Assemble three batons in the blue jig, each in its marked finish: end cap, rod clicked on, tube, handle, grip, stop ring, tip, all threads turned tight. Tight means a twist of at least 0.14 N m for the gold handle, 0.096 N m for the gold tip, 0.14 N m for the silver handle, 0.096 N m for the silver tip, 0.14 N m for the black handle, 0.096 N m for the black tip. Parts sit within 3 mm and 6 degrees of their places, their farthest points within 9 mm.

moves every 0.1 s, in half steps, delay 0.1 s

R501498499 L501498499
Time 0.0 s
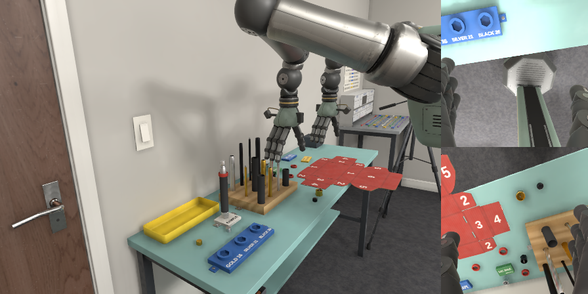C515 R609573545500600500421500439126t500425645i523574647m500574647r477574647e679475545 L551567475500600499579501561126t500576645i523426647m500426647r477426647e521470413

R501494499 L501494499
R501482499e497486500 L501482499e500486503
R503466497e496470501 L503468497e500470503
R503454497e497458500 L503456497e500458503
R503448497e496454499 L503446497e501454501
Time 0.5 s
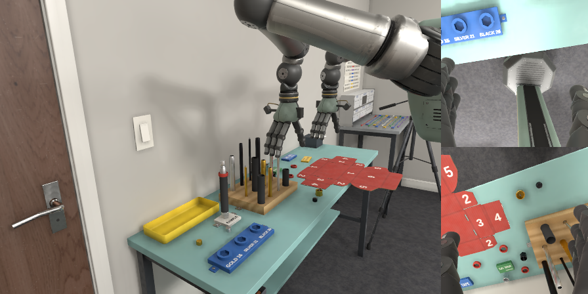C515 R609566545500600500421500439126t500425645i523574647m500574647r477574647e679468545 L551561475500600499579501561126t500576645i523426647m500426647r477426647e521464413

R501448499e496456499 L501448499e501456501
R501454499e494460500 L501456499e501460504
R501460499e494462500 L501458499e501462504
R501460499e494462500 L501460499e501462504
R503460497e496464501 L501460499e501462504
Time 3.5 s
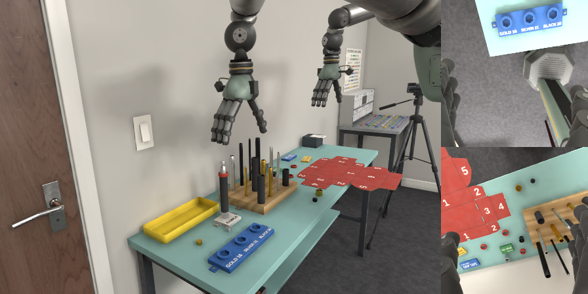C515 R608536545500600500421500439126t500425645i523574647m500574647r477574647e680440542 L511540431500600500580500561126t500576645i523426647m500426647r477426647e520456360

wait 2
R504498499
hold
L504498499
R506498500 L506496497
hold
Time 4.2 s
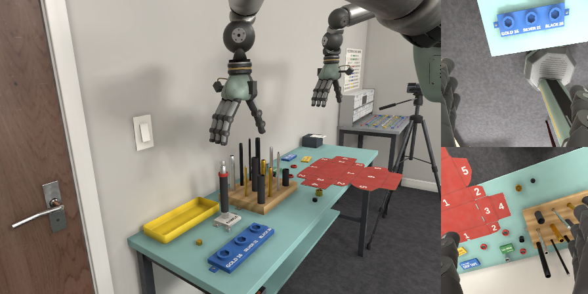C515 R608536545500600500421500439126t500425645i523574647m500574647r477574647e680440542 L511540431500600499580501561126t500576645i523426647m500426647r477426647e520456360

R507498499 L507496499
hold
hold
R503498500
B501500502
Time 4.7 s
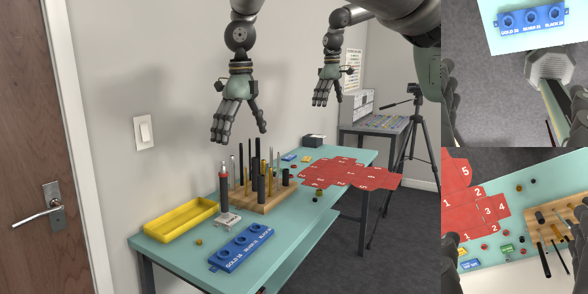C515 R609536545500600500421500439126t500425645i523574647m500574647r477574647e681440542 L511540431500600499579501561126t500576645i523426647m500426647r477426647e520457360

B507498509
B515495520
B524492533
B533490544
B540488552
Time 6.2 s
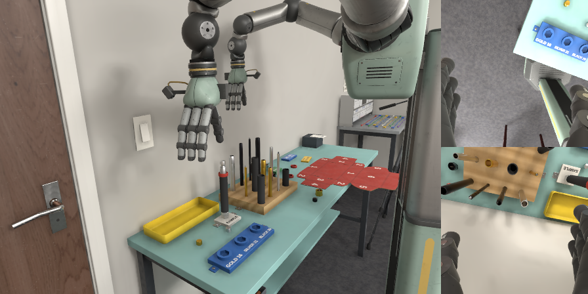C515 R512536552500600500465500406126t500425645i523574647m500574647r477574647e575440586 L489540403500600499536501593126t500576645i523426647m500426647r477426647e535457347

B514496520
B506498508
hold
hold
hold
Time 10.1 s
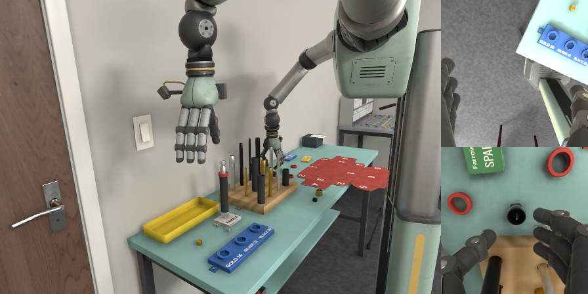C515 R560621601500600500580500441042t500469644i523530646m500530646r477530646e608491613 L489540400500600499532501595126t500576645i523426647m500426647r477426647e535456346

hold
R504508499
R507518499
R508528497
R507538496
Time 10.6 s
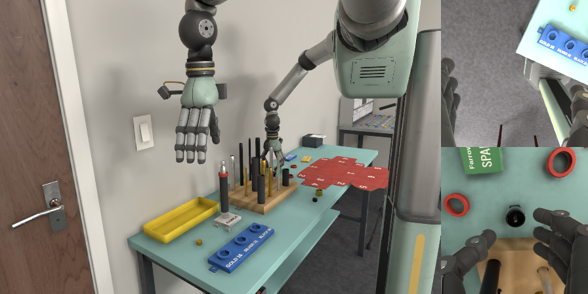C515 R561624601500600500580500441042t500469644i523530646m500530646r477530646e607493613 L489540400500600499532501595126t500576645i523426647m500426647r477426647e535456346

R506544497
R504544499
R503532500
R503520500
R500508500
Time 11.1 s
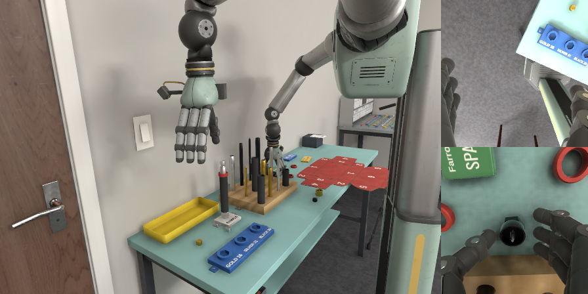C515 R561634600500600500580500441042t500469644i523530646m500530646r477530646e603499611 L489540400500600499532501595126t500576645i523426647m500426647r477426647e535456346

R501502499
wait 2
Rt500501500i500499500m500499500r500499500
R503498500500502500500t500504500i500495500m500495500r500495500
Rt500508500i500492500m500492500r500492500
R501498499500500500500t500510500i500489500m500489500r500489500
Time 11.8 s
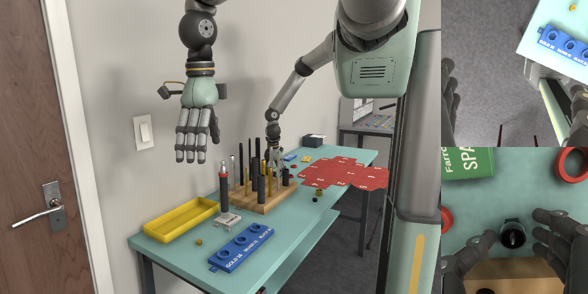C515 R561635600500600500580500440033t500474644i523524646m500524646r477524646e603499611 L489540400500600499532501595126t500576645i523426647m500426647r477426647e535456346

R501498499500498500500t500502500i500499500m500499500r500499500
Rt500505499i500498500m500498500r500498500
Rt500508498i500497499m500496499r500497499
Rt500511497i500495499m500494499r500495499
Ri500495499m500493498r500495499
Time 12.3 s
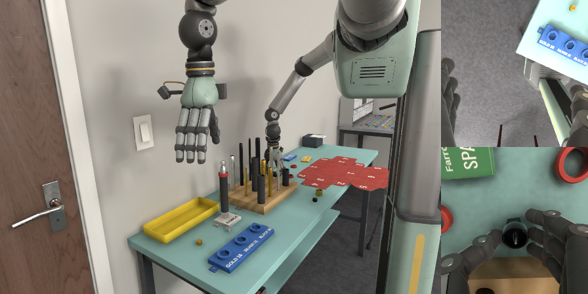C515 R561635600500600500580500441025t500479644i523519646m500523647r477519646e603499611 L489540400500600499532501595126t500576645i523426647m500426647r477426647e535456346

Ri500496499m500491498r500496499
R501486499
R501468499t500507498m500490497
R503442494i500498500m500489497r500498500
R506416489
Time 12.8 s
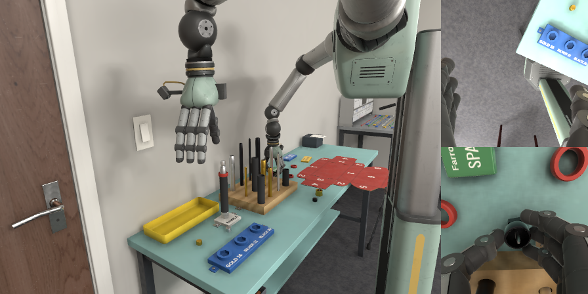C515 R562628600500600500580500441025t500481644i523515645m500523647r477515645e607496612 L489540400500600499532501595126t500576645i523426647m500426647r477426647e535456346

R511392472500502500500
R517380452
R525388426500502500500
R531406406e523474503
R533432387e492486500
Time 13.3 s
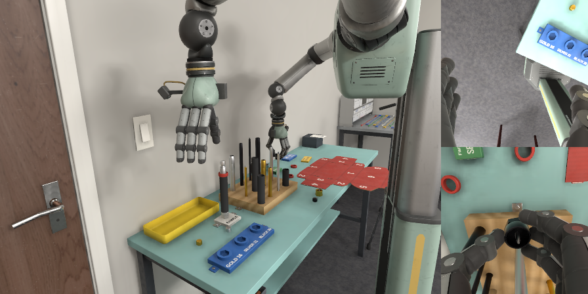C515 R567599584499600500580501439025t500481644i523514645m500523647r477514645e620484615 L489540400500600499532501595126t500576645i523426647m500426647r477426647e535456346

R533454373500502500500e459500496
R530474364e419512491
R523486363499502499500
R513490364499502499500
R503490366t500507498m500488497
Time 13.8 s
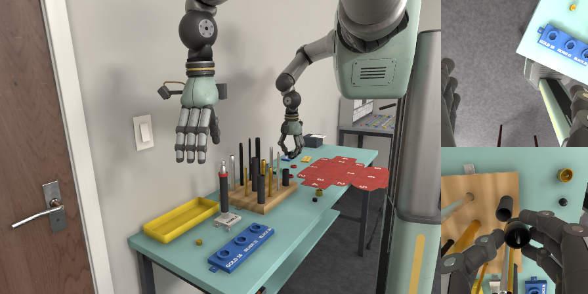C515 R574592548500600500579500438025t500481644i523514645m500523647r477514645e596489611 L489540400500600499532501595126t500576645i523426647m500426647r477426647e535456347

R489492366500502500500
R477494367500504500500
R464496369e346520368
R450498374e361476357
R433502380500502500500e383454356
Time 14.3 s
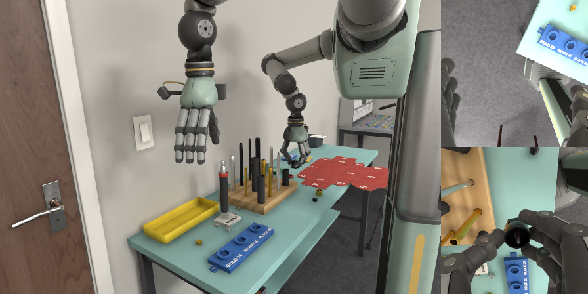C515 R565591512500600500578500437025t500481644i523514645m500523647r477514645e551494579 L488540400500600499532501595126t500576645i523426647m500426647r477426647e535456346

R423508390500504500500e424474380
R412512396e453498400
R406518404e468512413
R400526410497502500500e475516414
R400534416
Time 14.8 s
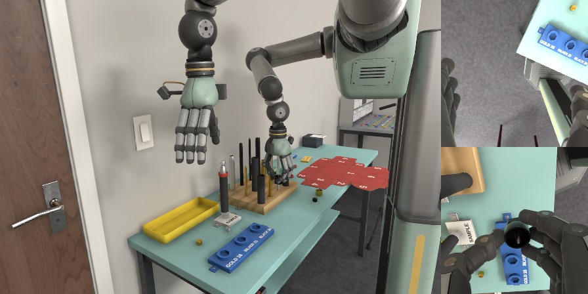C515 R541596483501600500576500435025t500481644i523514645m500523647r477514645e537492550 L489540400500600499532501595126t500576645i523426647m500426647r477426647e535456347

R406548424499502501500
R416562437
R437568455e508552435
R463566475e511548449
R482554490
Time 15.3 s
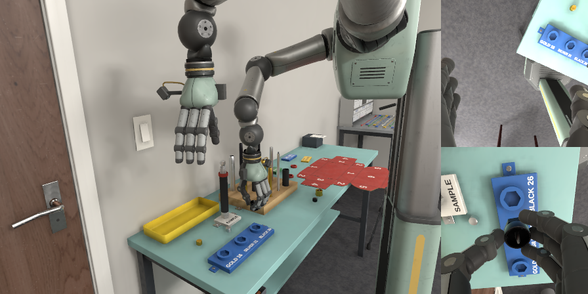C515 R520612467501600500575499434025t500481644i523514645m500523647r477514645e537503530 L488540400500600499532501595126t500576645i523426647m500426647r477426647e535456347

R493536499
R499518501m500487496
R503506503
hold
hold
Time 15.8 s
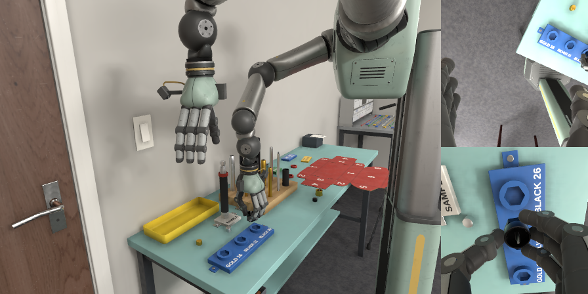C515 R519617467500600500575500434024t500481644i523514645m500523647r477514645e538506527 L489540400500600499532501595126t500576645i523426647m500426647r477426647e535456347

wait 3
R503498503
R504498504500502500500
hold
hold
R504500501
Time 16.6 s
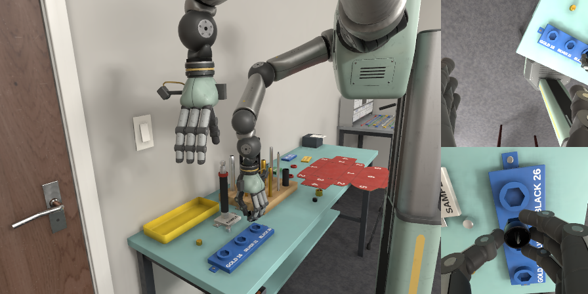C515 R519617467500600500575500434024t500481644i523514645m500523647r477514645e538506528 L489540400500600499532501595126t500576645i523426647m500426647r477426647e535456347

R506506506
R510512510499502499500
R511518514497502497500
R513522515497502497500
R514524517497504497500
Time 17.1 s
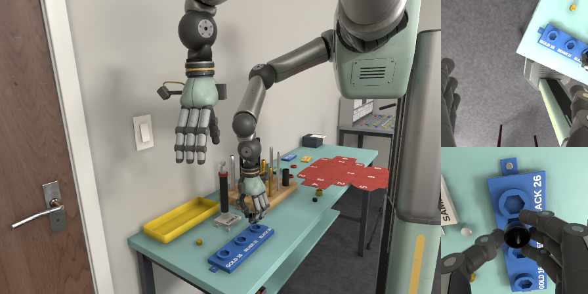C515 R521622469502600498574498433024t500481644i523514645m500523647r477514645e539509530 L489540400500600499532501595126t500576645i523426647m500426647r477426647e535456347

R516522515497504497500
R514520514497502497500
R510514510
R507508507499502499500
R504502504
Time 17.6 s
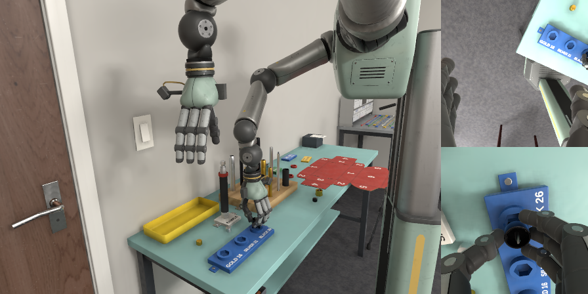C515 R524627472504600496572494431024t500481644i523514645m500523647r477514645e541512533 L489540400500600499532501595126t500576645i523426647m500426647r477426647e535456347

hold
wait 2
R501498501500498500500
R501500501
R503504503
R503506503
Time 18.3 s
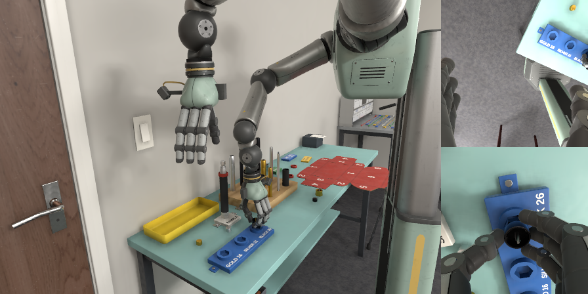C515 R524627473505600496573494432024t500481644i523514645m500523647r477514645e541513533 L489540400500600499532501595126t500576645i523426647m500426647r477426647e535456347

R501504501
R503504500
R504506501
R503506503
R501506501
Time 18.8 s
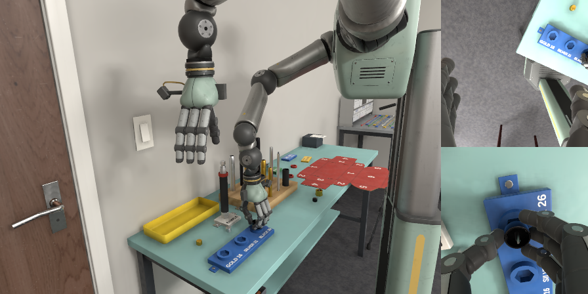C515 R524629473505600496573494431024t500481644i523514645m500523647r477514645e542514533 L489540400500600499532501595126t500576645i523426647m500426647r477426647e535456347

hold
Re504510499
R501498501e500500497
hold
hold
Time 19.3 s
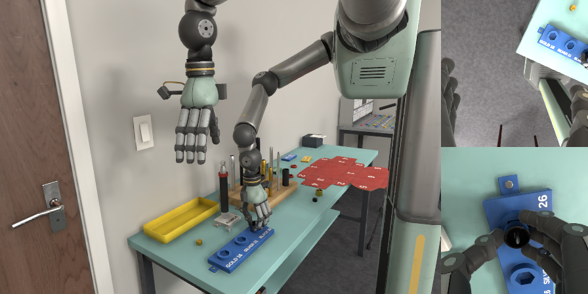C515 R524630473505600496573494432024t500481644i523514645m500523647r477514645e542514532 L489540400500600499532501595126t500576645i523426647m500426647r477426647e535456347

hold
R504498501
hold
Rt500503499m500493498
R501498501500502500500t500501500m500499500
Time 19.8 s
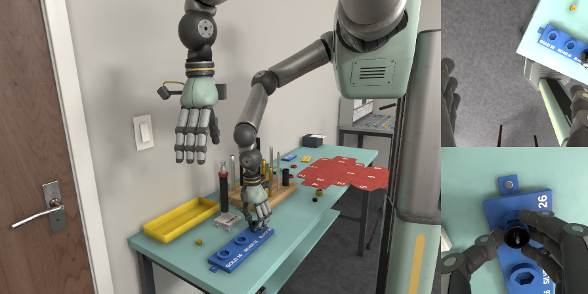C515 R524630473504600496573494431025t500480644i523514645m500523647r477514645e542514533 L489540400500600499532501595126t500576645i523426647m500426647r477426647e535456347

Rt500499500i500501500m500501500r500501500
R503498500500500500500
R504498501500498500500t500499500i500502500m500501500r500502500
Rt500499500i500502500m500501500r500502500
R503492503t500495499i500506500m500505499r500506500
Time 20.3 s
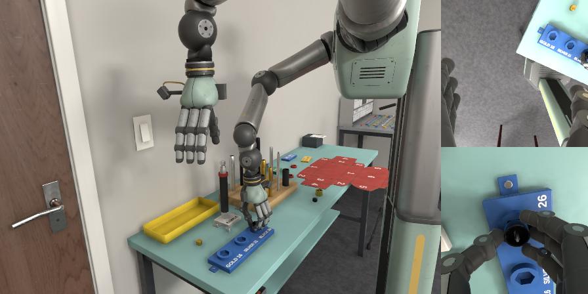C515 R524630473505600496573494431029t500479645i523516645m500525647r477516645e542514533 L489540400500600499532501595126t500576645i523426647m500426647r477426647e535456347

R504478504500502500500t500491500i500512501m500507499r500512501
R513454513500506500500i500512501r500512501
R524430524500512500500t500494501m500502500
R543420545500522500500
R568418570500532500500m500499500
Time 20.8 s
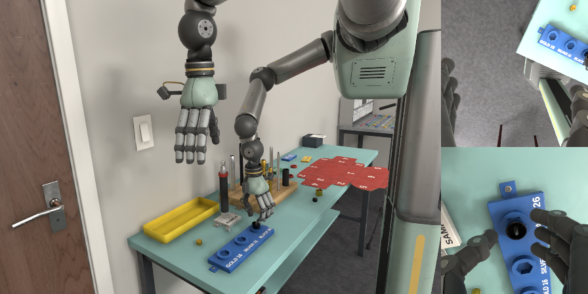C515 R527618476504600496568494427043t500471645i523528646m500531646r477528646e540508544 L488540400500600499532501595126t500576645i523426647m500426647r477426647e535456347

R587428591500538500500i500501501m500499500r500501501e525470617
R594446601500540500500t500499500e539476620
R595460608500542500500e553482620
R594472613500542500500e569484618
R591480618500542500500
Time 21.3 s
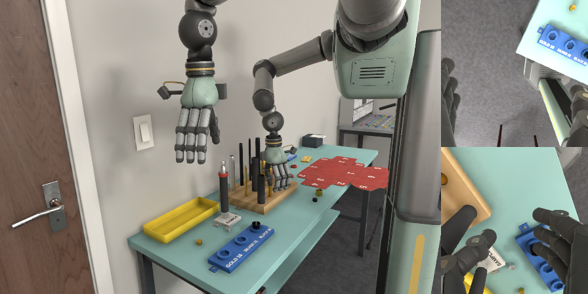C515 R550603503502600494536494407043t500469645i523529647m500530647r477529647e553501578 L489540400500600499532501595126t500576645i523426647m500426647r477426647e535456346

R584486620500542500500
R577490624501542501500
R569494627500542503500
R557498630500540503500e672458594
R548502637501542504500
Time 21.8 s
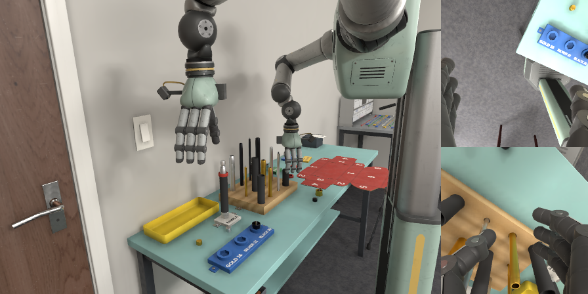C515 R570600536498600494497494400043t500469645i523529647m500530647r477529647e592495609 L489540400500600499532501595126t500576645i523426647m500426647r477426647e535456346

R535504641501542504500
R524506644503542503500
R511508646503542503500
R498510644503542503500
R488512643503542503500
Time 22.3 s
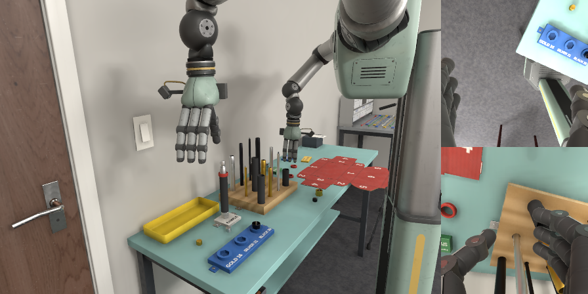C515 R576602576493600498459495409043t500469645i523529647m500530647r477529647e632485614 L489540400500600499532501595126t500576645i523426647m500426647r477426647e535456347

R480512643504542504500
R475514644504544504500
R470518639503542503500
R465526632501540501500e448504507
R463534626503538500500e429512506
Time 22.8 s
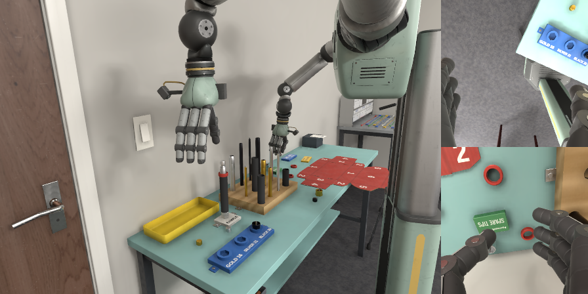C515 R569606615491600503427495432043t500469645i523529647m500530647r477529647e630485615 L489540400500600499532501595126t500576645i523426647m500426647r477426647e535456347

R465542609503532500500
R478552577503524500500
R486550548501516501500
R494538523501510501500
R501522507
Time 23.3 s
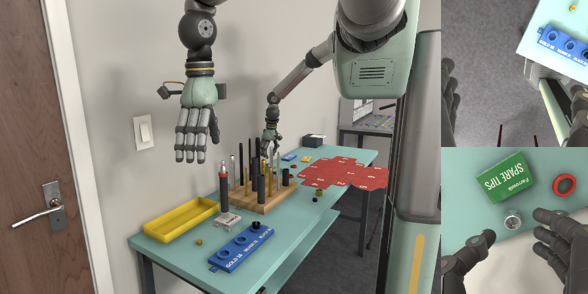C515 R561619638492600505413496451043t500469645i523529647m500530647r477529647e615492614 L488540400500600499532501595126t500576645i523426647m500426647r477426647e535457346

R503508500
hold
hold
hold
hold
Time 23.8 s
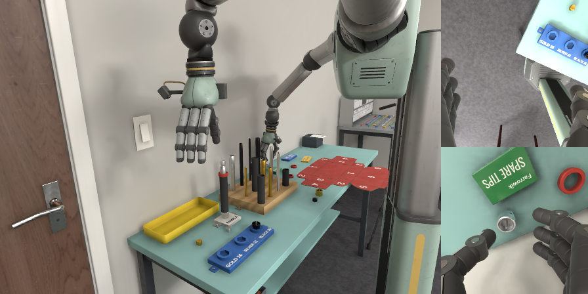C515 R561621638492599506412496452043t500469645i523529647m500530647r477529647e614492614 L489540400500600499532501595126t500576645i523426647m500426647r477426647e535456346

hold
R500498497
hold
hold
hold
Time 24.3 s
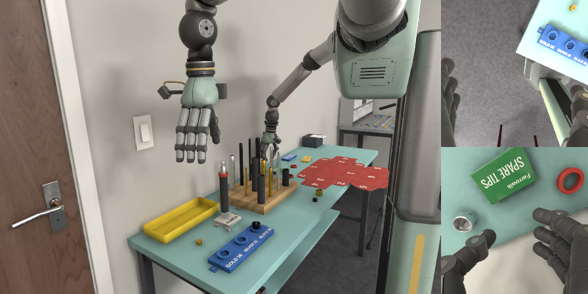C515 R561621638492599506412496452043t500469645i523529647m500530647r477529647e614492614 L489540400500600499532501595126t500576645i523426647m500426647r477426647e535456346

R503488500500490500500
R504478501500478500500
R509468503500456500500
R516464507500434500500
R528464517499412499500
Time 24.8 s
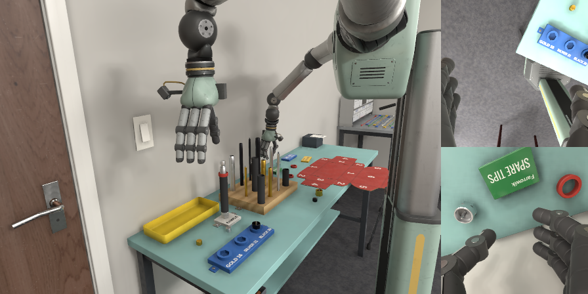C515 R562616639490599504427496432043t500469645i523529647m500530647r477529647e618489615 L489540400500600499532501595126t500576645i523426647m500426647r477426647e535456346

R540472525499398496500e510480501
R545486531501392493500e500492500
R547498532504390493500e493504501
R543514528504394493500e490518499
R538526524504400493500
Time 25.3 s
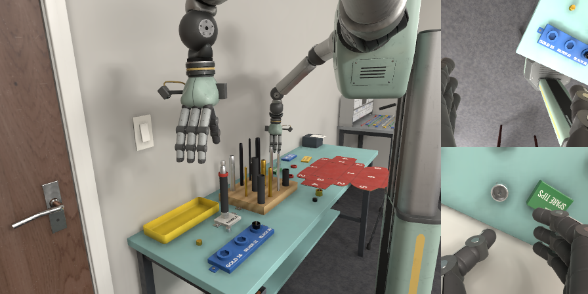C515 R574613647496600498524499403043t500469645i523529647m500530647r477529647e620488615 L489540400500600499532501595126t500576645i523426647m500426647r477426647e535456347

R526532514506416494500
R513530507506432497500e482520496
R506524503503454500500e487520496
R504518499500472500500
R501508499
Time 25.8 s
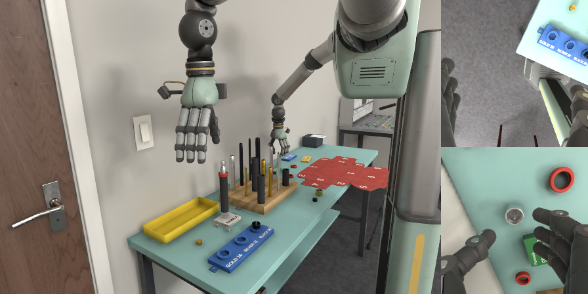C515 R578621650500600499570500429043t500469645i523529647m500530647r477529647e616492614 L489540400500600499532501595126t500576645i523426647m500426647r477426647e535456346

hold
R501498499501500501500
hold
hold
R503506497
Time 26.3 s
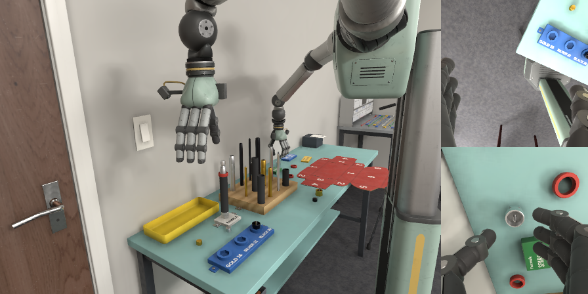C515 R578621650500600500573500431043t500469645i523529647m500530647r477529647e616493614 L489540400500600499532501595126t500576645i523426647m500426647r477426647e535456346

R503516497
R501528496
R501536496
R501540496
R501538499
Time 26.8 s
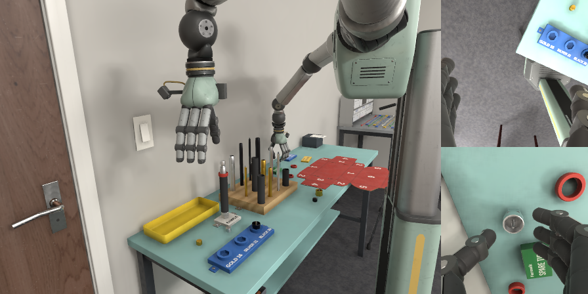C515 R578630649500600500573500431043t500469645i523529647m500530647r477529647e611498612 L489540400500600499532501595126t500576645i523426647m500426647r477426647e535456347

R501530499
R501518499
R501508499
hold
hold
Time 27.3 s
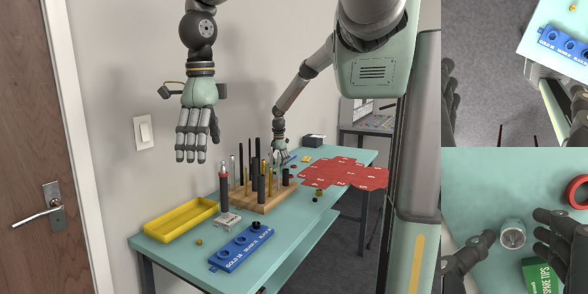C515 R578635649500600500573500431043t500469645i523529647m500530647r477529647e609503611 L489540400500600499532501595126t500576645i523426647m500426647r477426647e535456346

hold
Rt500504500i500496500m500497500r500496500
R499498499t500507500i500492500m500493500r500492500
Rt500510500i500490500m500490500r500490500
Rt500505500i500494500m500490500r500494500
Rt500505500i500494500m500495500r500494500
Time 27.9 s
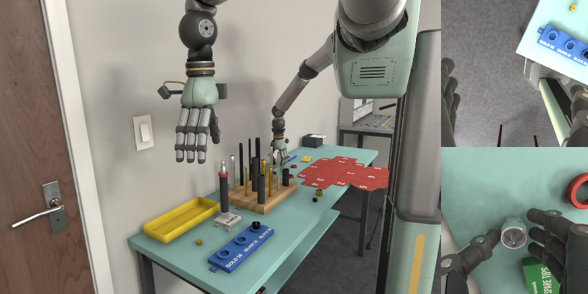C515 R577635649499600500573500431028t500476645i523520647m500522647r477520647e609503611 L489540400500600499532501595126t500576645i523426647m500426647r477426647e535456346

Rt500501500i500499500m500499500r500499500
Rt500506498i500498499m500499499r500498499
Rt500509496i500497498m500496498r500497498
Rt500511496i500495498m500494498r500495498
R503496497m500493498
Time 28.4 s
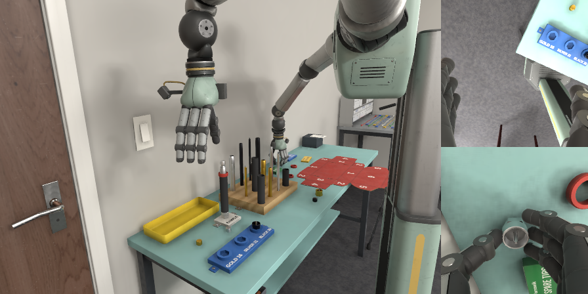C515 R577635649499600500573500431025t500480644i523515645m500523647r477515645e609503611 L489540400500600499532501595126t500576645i523426647m500426647r477426647e535456346

R503484497t500507498m500491498
R503470497m500490497
R504446496i500499500m500489497r500499500
R507428490
R518428479
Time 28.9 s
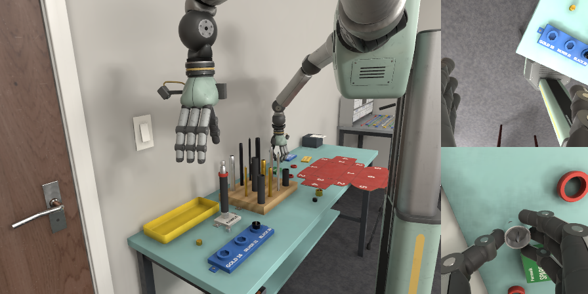C515 R578624648499600500573501431025t500481644i523513645m500523647r477513645e616494614 L489540400500600499532501595126t500576645i523426647m500426647r477426647e535456346

R527446467
R525474466
R520502472
R514520483
R507522493
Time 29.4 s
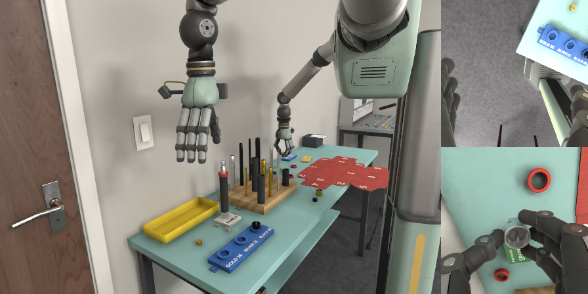C515 R584620641500600500573500431025t500481644i523513645m500523647r477513645e625489615 L489540400500600499532501595126t500576645i523426647m500426647r477426647e535456347

R500512497
R501502499
hold
hold
B499502499
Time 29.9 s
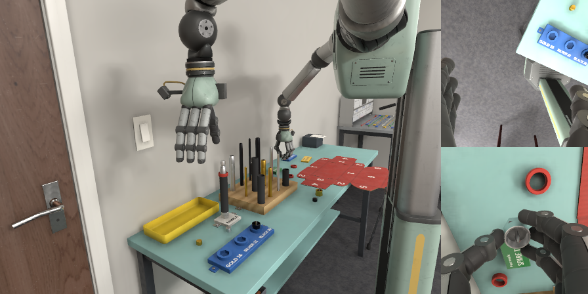C515 R584621641500600500573500431025t500481644i523513645m500523647r477513645e624490614 L489540400500600499532501595126t500576645i523426647m500426647r477426647e535456346

B497509495
B494519490
R501494493500500500500 B492529484
B489538479
Rt500506499m500488497 B487547475
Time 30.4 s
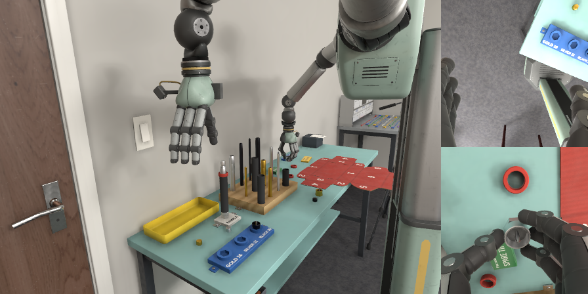C515 R591622630500600499569500428025t500481644i523513645m500523647r477513645e631490602 L485540395500600499536501593126t500576645i523426647m500426647r477426647e530457338

B485553471
B484557469
R501500501 B482562466
B482564465
Rt500508498i500499500r500499500 B483565464
